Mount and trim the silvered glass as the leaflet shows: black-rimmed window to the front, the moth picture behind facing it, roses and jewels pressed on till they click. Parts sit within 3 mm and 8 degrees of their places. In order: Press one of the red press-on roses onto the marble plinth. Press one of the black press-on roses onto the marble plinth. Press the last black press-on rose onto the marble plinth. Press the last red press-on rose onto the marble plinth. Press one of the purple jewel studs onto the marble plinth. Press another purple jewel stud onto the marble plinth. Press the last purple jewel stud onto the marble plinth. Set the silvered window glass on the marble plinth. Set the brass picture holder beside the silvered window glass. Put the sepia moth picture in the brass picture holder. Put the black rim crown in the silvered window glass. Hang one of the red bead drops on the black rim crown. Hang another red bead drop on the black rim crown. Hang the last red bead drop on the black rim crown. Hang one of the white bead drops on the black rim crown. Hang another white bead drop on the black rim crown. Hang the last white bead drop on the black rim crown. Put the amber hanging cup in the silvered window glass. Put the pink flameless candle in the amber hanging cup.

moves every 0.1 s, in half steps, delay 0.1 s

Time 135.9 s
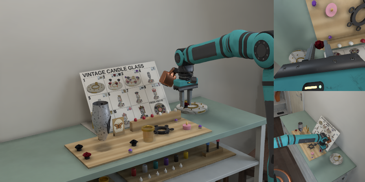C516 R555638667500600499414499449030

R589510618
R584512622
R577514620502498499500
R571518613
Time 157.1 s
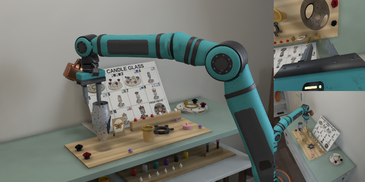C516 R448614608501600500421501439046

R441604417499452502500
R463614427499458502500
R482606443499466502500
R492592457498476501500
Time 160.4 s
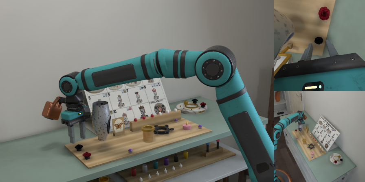C516 R436646590500600500439500420046

hold
hold
hold
R502508499
R504520499
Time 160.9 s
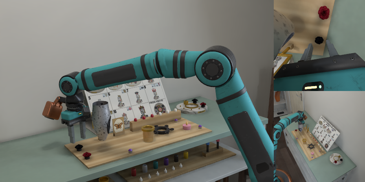C516 R436646591500600500438500421046

R504532499
R504536499
R502532499
R502522499
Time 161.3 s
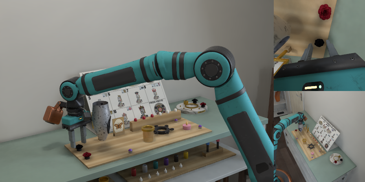C516 R436652591500600500438500421046

R502510499
hold
hold
R502496499500500500460
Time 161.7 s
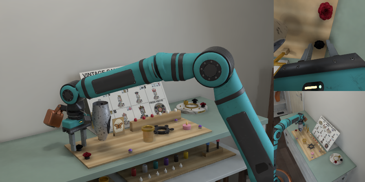C516 R436655591500600500438500421046

R502496499500500500460
R502496499500500500464
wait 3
R502478499
R502456499
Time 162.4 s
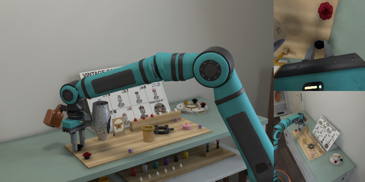C516 R436655591501600500438500421030

R499420504501498502500
R499392511501496502500
R503370526500492500500
R518360541500486500500
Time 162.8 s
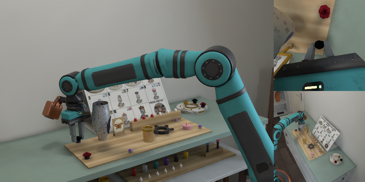C516 R435643591500600500439500421030

R544370560500478500500
R571386574500472500500
R595410586500466500500
R610432589502464499500
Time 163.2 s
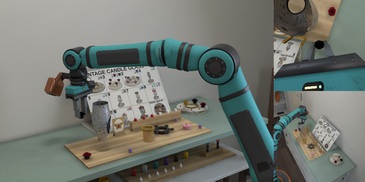C516 R441621601500600500449500414030

R620452593502462499500
R624466594502462499500
R627478595499462498500
R628488595499462498500
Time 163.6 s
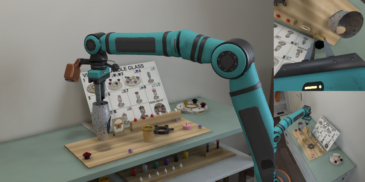C516 R461611618499600500470500405030

R628496595501462498500
R628502595502462499500
R628506595502464499500
R629510597502464499500
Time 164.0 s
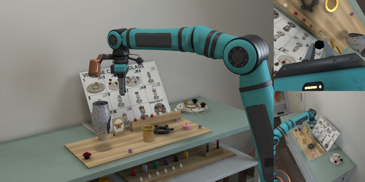C516 R483610635500600500493500400030

R627516597501462498500
R623520598501462498500
R621524599499462498500
R620530601500462500500
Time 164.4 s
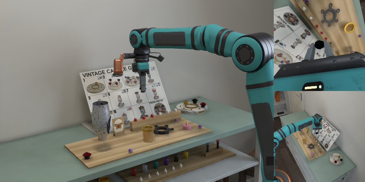C516 R505613652500600500516500401030

R617534604502460499500
R613538607502460499500
R608544609501460498500
R598552614501460498500
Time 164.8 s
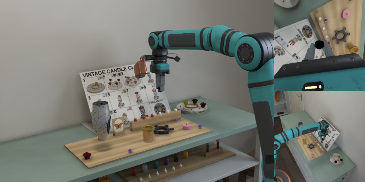C516 R526619670499600500540500408030

R589560618501460498500
R580564621502460499500
R569570620502462499500
R559572614502464499500
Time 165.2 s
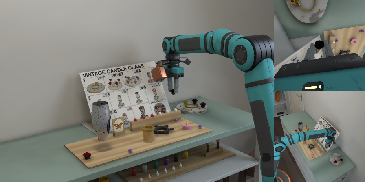C516 R542629691500600500561500421030

R545568600502468499500
R533560580502476499500
R519548553500484500500
R511534530
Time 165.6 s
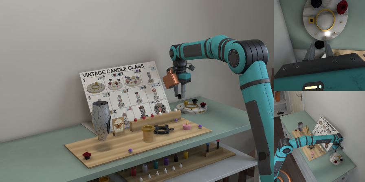C516 R551641709500600500576500435030

R504520513500496500500
R501506504502498499500
hold
hold
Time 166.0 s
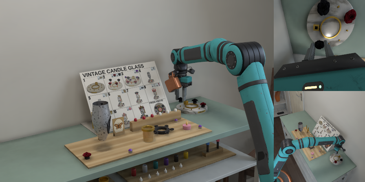C516 R552646714500600500578500438030

hold
hold
R499498496
R497498497
hold
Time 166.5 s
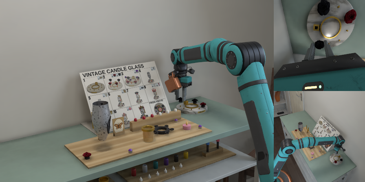C516 R552646713500600500579500438030

hold
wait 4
R501512498
R501526498
R501532498
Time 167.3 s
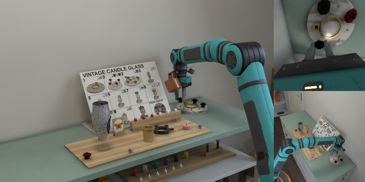C516 R552647713500600500579500438030

R499528498
R499522498
R499520498
R499520498
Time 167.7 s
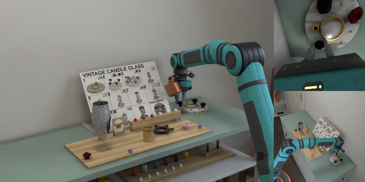C516 R552652713500600500579500438030

R501522498
R501522498
R502522499
hold
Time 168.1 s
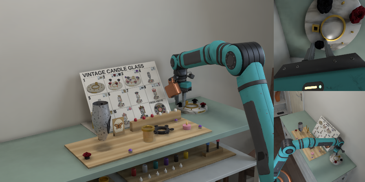C516 R552653713500600501579501438030

hold
R502512499
R501504498
R501498498
R501494498
R502492499
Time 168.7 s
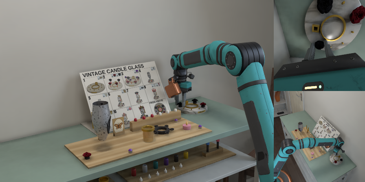C516 R552653713500600500579501438030

hold
hold
R501492498
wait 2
R501494498
R501496498499500498510
hold
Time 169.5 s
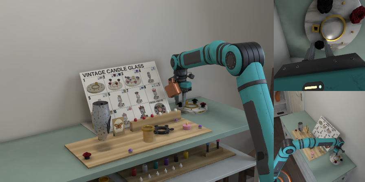C516 R552653713499600500579501438030

hold
hold
hold
hold
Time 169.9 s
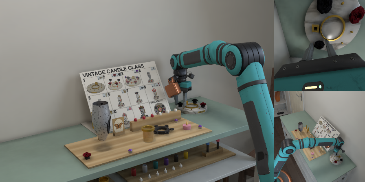C516 R552653713500600500579500438040

R502482499
R501464496
R497450482
R493446460
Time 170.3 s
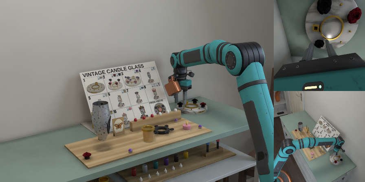C516 R552650713500600500579500438040

R487448425502502499500
R482452391
R474460364503504497500
R469466353503504497500
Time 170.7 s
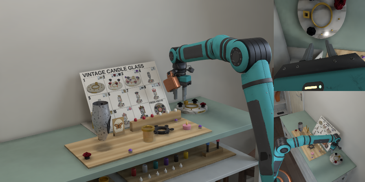C516 R549641699501600501578500438040

R464472350503504497500
R461476347
R455478348501504498500
R451480350
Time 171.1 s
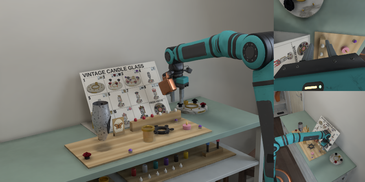C516 R543637673503600503577500436040

R446482351501504498500
R442486352502504499503
R436488354502504499500
R433488357500506500500
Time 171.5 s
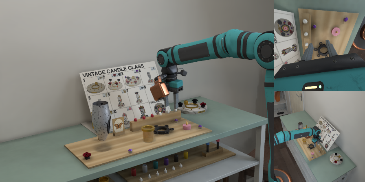C516 R533634646505600505575500434043

R429488358499506498500
R426490361499506498500
R422492362502506499500
R418494363502508499500
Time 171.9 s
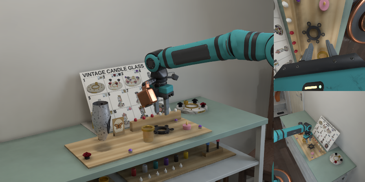C516 R521633622506600506572500431043

R416494364500510500500
R413494367499510498500
R409496370500512500500
R404496373500512500500
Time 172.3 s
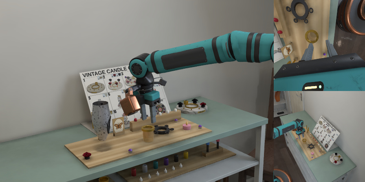C516 R506632598508599508568500427043

R400498374499514498500
R394500380501516498500
R388504388501518498500
R380508397501520498500
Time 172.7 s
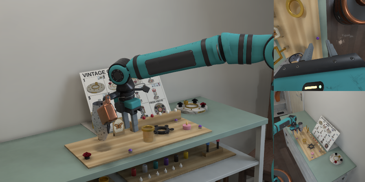C516 R488632576511599508561500421043

R370514414501526498500
R364520437501532496500
R365530478501540496500
R378538516502544493500
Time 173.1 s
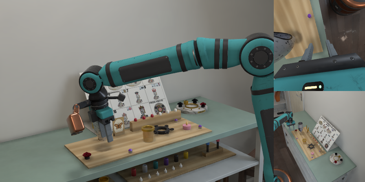C516 R465635562515599508547500412043

R402544542503542495500
R429544551501536496500
R459536541501524498500
R481528528500514500500
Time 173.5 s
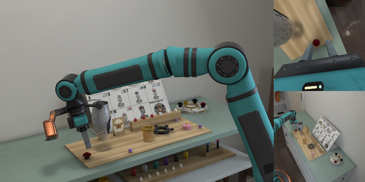C516 R448643569520598505524500403043

R493516512500506500500
hold
hold
hold
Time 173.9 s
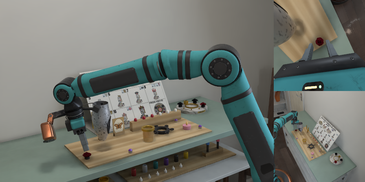C516 R446646571521598504520499402043

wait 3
R504496499
hold
hold
R504508499
R506520498
R506532500
R506536500
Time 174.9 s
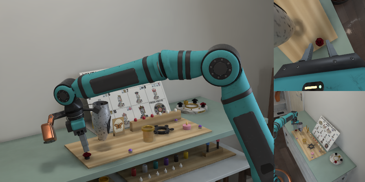C516 R447647571521598504520499402043

R506532500
R506522498
R504510499
hold
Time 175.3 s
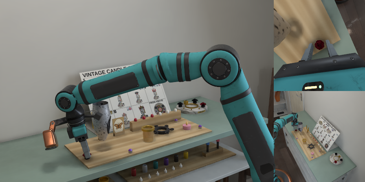C516 R447654572521598504520499402043

hold
R502498499500500500460
R502496499500500500460
R502496499500500500460
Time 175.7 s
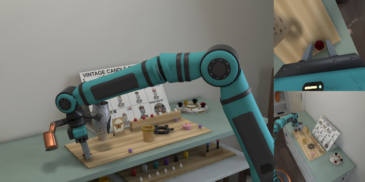C516 R448654572521598504520499402043

R502496499501500502490
R502498499501500502490
R504498499500500500490
hold
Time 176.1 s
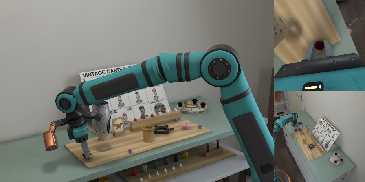C516 R447654572520598504520500402031

hold
hold
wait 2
R502480499
R503460495
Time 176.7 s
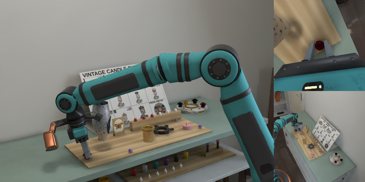C516 R448654572521598504520499402031

R510442483501492502500
R521436465502482501500
R547438447502470499500
R577446441500462500500
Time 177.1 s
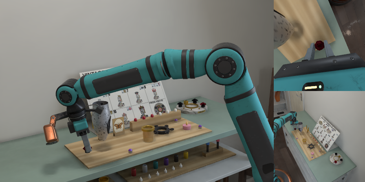C516 R450645568520598506527500404031

R608456461500462500500
R629462493500466500500
R635468530500476500500
R634474556499484498500
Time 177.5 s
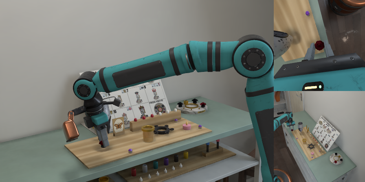C516 R468638563518598510548501412031

R629478576499490498500
R624482588499494498500
R617484598500496500500
R610486604
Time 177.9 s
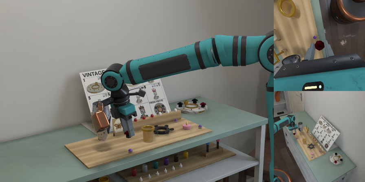C516 R491635576517598510553499415031

R606488611
R601490617
R598492620
R596494620503502497500
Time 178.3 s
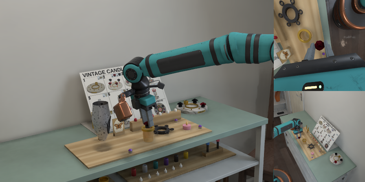C516 R509633596517598510554499416031

R593494623503504497500
R590496626502506499500
R588498629502506499500
R586500629502506499500
